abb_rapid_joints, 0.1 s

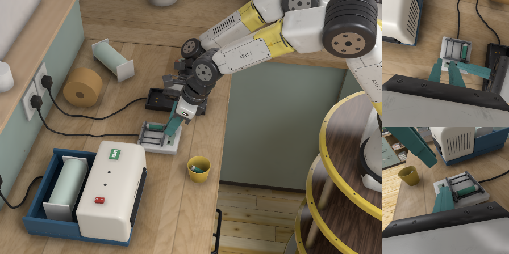R joints -8 68 12 66 55 57 59, 692 253 36, -11 89 -43, 99 13 1, 0. L joints 23 25 12 105 -29 27 22, 667 307 101, 40 7 -91, 23 -97 2, 19. Camera 212 1200 1100, 29 -65 -71, -91 -42 2
T_ROB_R: MoveAbsJ [-7.9,67.8,12.4,65.7,55.3,57.1,59.4], vmax, fine, tool0;
T_ROB_R: g_MoveTo 0.0;
T_ROB_L: MoveAbsJ [22.6,25.4,12.4,104.9,-29.0,26.6,22.4], vmax, fine, tool0;
T_ROB_L: g_MoveTo 18.8;

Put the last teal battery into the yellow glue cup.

T_ROB_R: MoveAbsJ [-8.2,68.1,11.8,65.7,54.7,56.8,59.8], vmax, fine, tool0;
T_ROB_R: g_MoveTo 0.2;
T_ROB_L: MoveAbsJ [19.8,33.6,14.5,89.6,-25.8,42.8,21.5], vmax, fine, tool0;
T_ROB_L: g_MoveTo 22.8;
